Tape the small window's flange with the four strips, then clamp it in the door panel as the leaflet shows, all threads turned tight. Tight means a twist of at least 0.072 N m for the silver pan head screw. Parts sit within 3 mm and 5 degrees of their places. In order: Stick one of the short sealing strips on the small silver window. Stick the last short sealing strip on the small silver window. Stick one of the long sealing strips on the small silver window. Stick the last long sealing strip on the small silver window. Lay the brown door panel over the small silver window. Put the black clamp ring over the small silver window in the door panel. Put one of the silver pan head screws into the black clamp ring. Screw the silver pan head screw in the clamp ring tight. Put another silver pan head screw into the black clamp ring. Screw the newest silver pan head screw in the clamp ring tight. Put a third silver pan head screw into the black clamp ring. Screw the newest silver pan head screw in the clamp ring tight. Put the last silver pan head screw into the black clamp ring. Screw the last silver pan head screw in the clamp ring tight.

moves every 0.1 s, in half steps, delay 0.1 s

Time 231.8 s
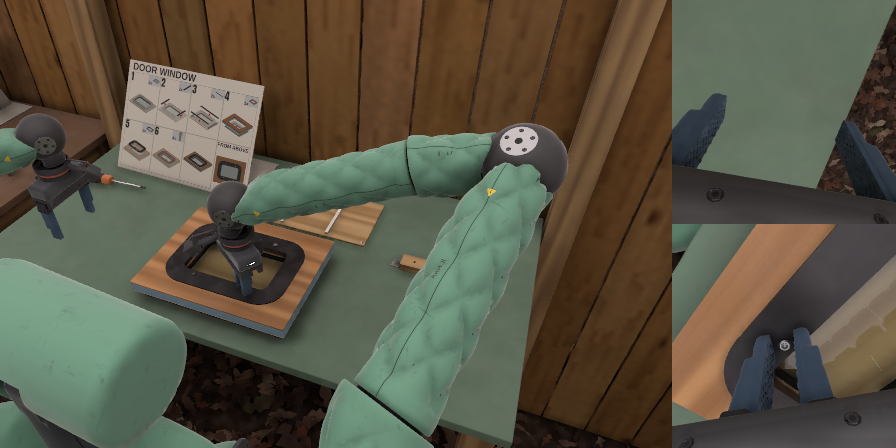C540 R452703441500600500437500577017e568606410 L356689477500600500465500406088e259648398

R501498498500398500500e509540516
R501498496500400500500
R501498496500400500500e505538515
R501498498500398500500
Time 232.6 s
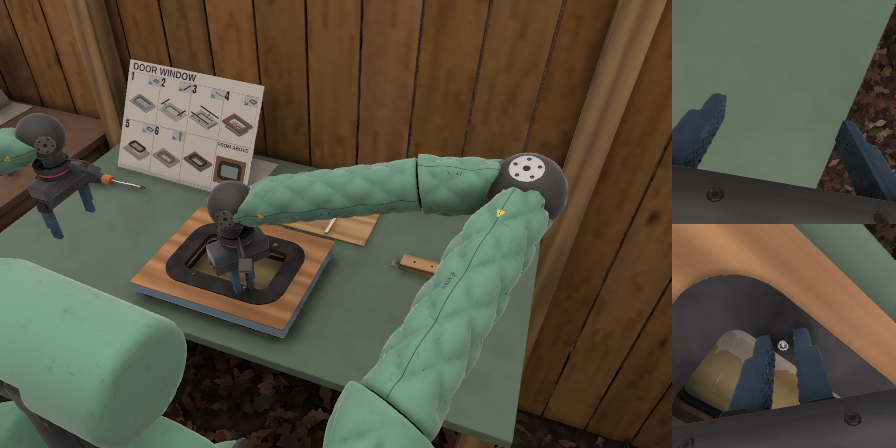C540 R453703441500600500420500440017e573620414 L356689477500600500465500406088e259648398

hold
R501496496501500498483
hold
R501498498
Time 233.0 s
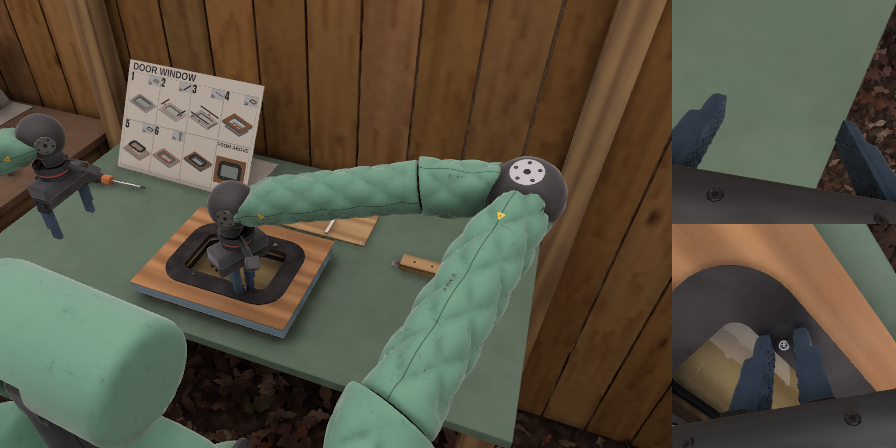C540 R453703441500600500425500434017e573621414 L356689477500600500465500406088e259648398

hold
hold
hold
R501500498499542502500e494492500
R501500498501586503500
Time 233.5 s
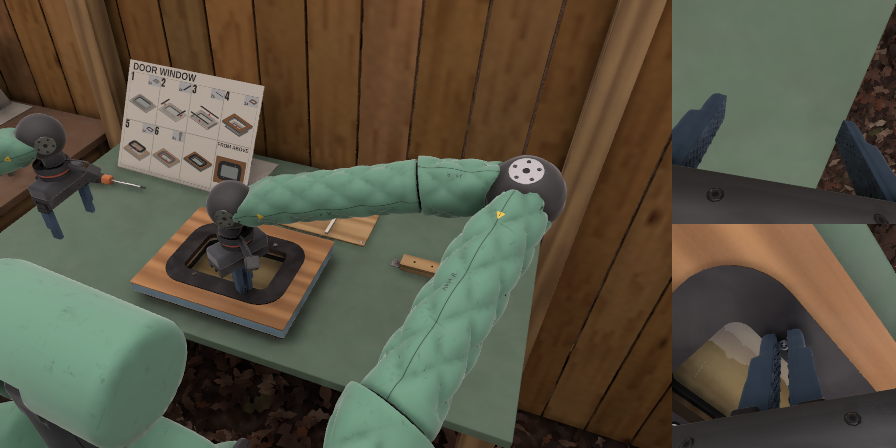C540 R453703441501600500425501434008e573621414 L356689477500600500465500406088e259648398

R501500498502600501500e488478497
R501500498500602500500
R501500498500600500500e487476499
R501500498500602500500
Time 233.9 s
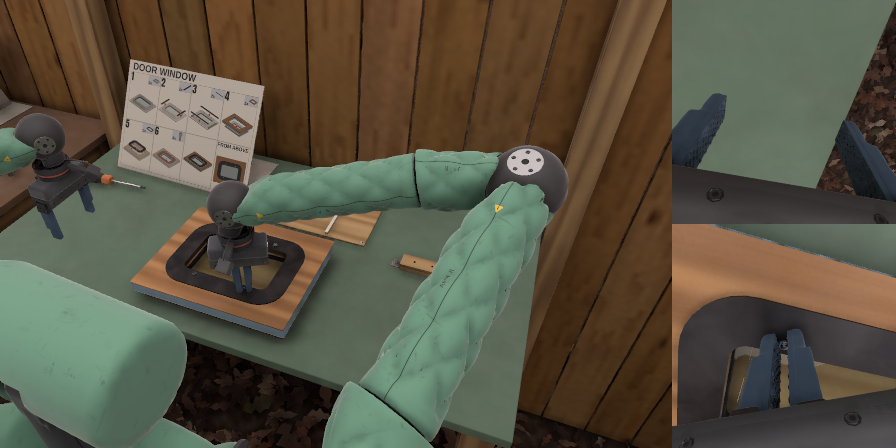C540 R453703441500600500400500497008e571615412 L356689477500600500465500406088e259648398

R501500498502602501500e484470496
R501500498502600501500
R501498496500600500500e480470496
R501498496500600500500
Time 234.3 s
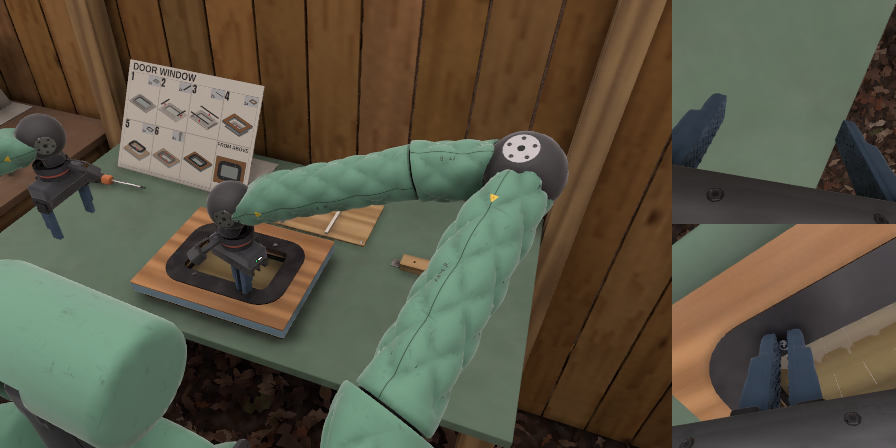C540 R453703441500600500426500568008e568608410 L356689477500600500465500406088e259648398

R501498496500600500500e478466496
R501498496500600500500
R501498496500600500500e474464494
R501498496500602500500
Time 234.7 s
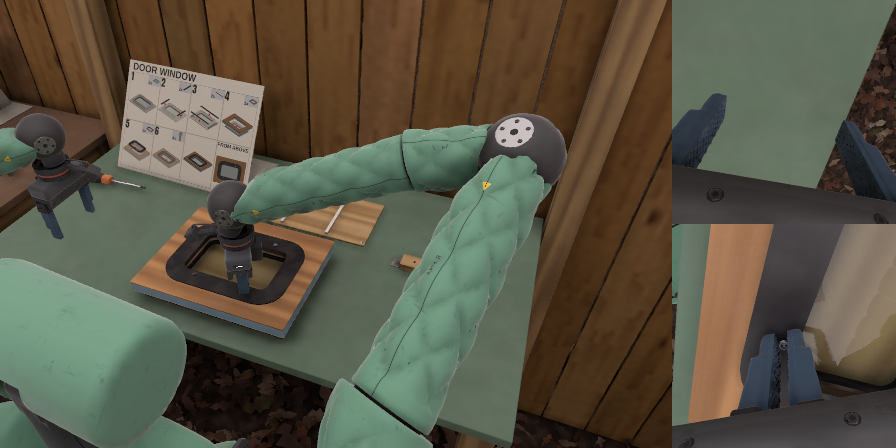C540 R452703441500600500493500600008e564599408 L356689477500600500465500406088e259648398

R501498496500602500500e469462492
R501498496500600500500
R501498496500602500500e463458490
R501498496501598498500
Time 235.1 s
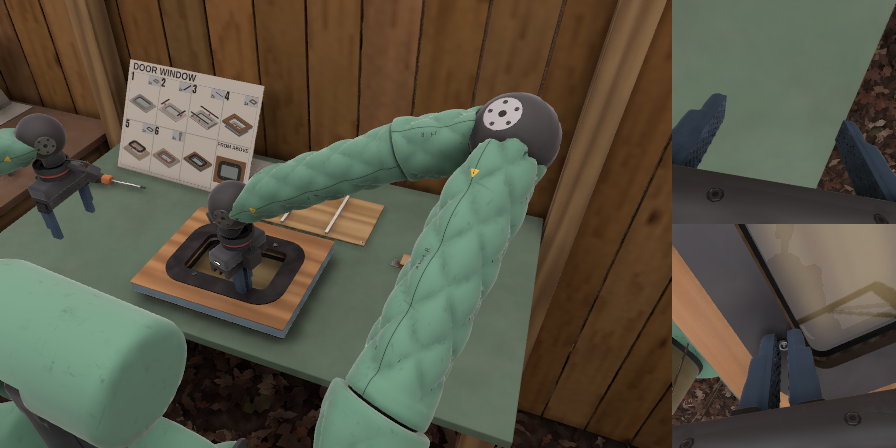C540 R452703441500600500565500576008e559590404 L356689477500600500465500406088e259648398

R501498496501600498500
R501498496500600500500e453456488
R501498496500602500500
R501498496500600500500
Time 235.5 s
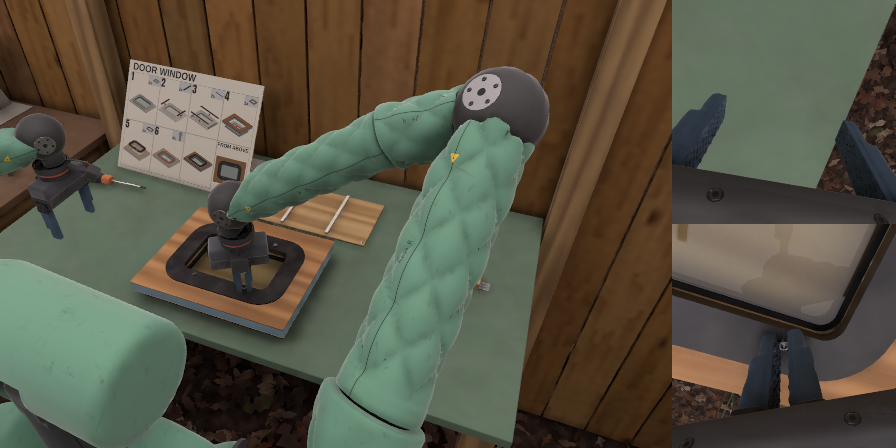C540 R453703441500600500600500510008e550578399 L356689477500600500465500406088e259648398

R501498496500600500500e438454484
R501498496500602500500
R501498496500600500500
R501498496500600500500
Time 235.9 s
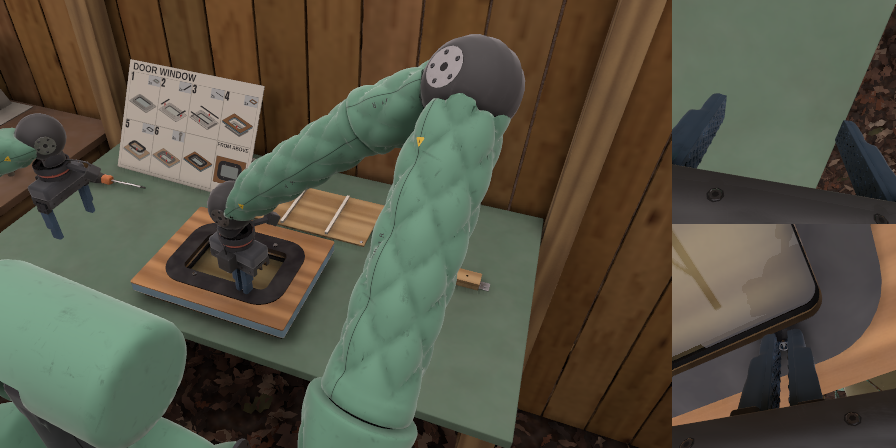C540 R453703441500600500579500438008e538567394 L356689477500600500465500406088e259648398

R501496498500600500500
R501496498500594500510
R501496498501558498509
R501496498501520498500
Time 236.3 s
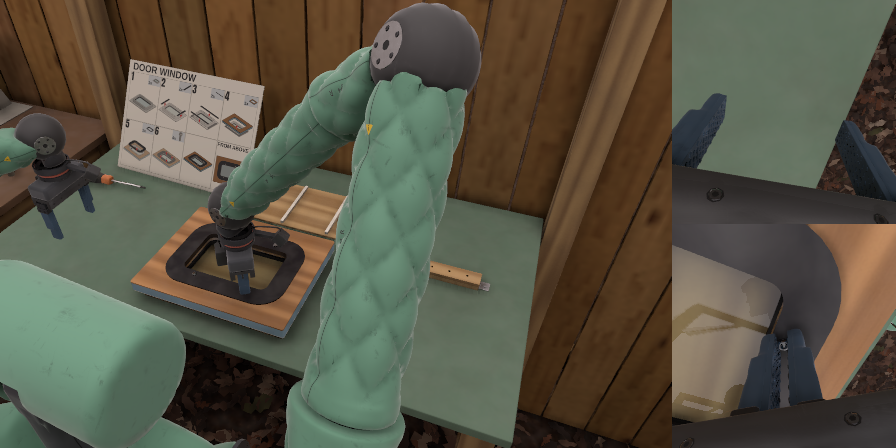C540 R453703441500600500515500401013e522556387 L356689477500600500465500406088e259648398

hold
hold
hold
hold
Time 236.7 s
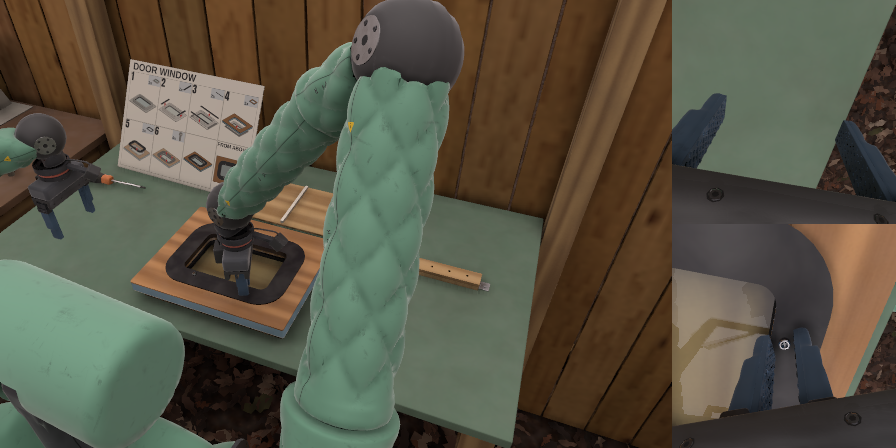C540 R453703441500600500506500400017e519555386 L356689477500600500465500406088e259648398

hold
hold
R503498497500456500500
R503498497499414502500
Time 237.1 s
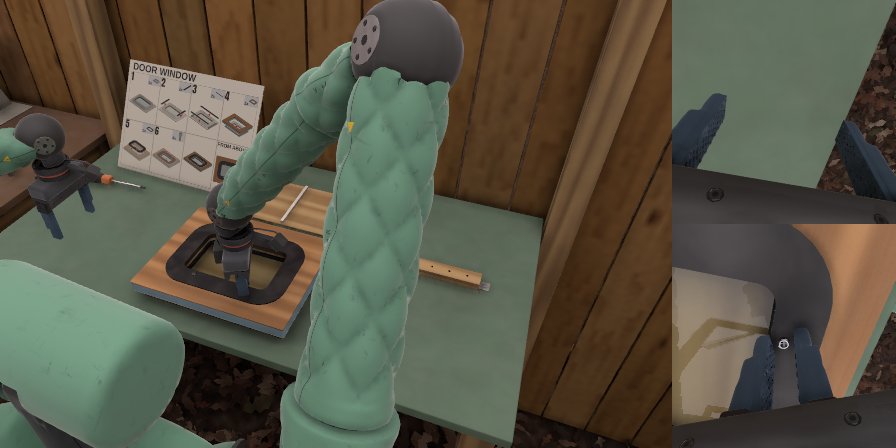C540 R452703441501600500507500400017e519555386 L356689477500600500465500406088e259648398

R504498500499400502500
R503498499500400500500
R499498497500398500500
R499498497502398501500
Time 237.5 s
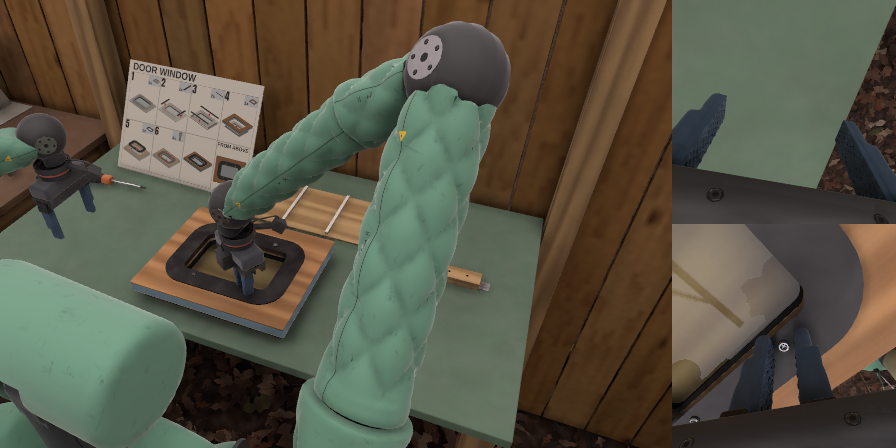C540 R453703441500600500569500428017e536565392 L357689477500600500465500406088e259648398

R501498496502398501500e554560537
R501498496500400500500
R501498498500398500500
R503498499500400500500e539560533
